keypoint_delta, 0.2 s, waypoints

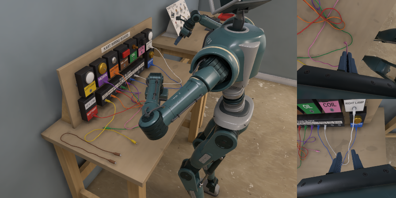R 187 603 1475, -50 86 13, 26 0 97, 28. L 44 740 959, 7 95 32, 98 -1 -19, 3. Base. Camera 882, 0 59 81, 100 1 0

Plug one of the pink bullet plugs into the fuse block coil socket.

R500500500500501501500501501 L521501532497500500506500499 B500500500
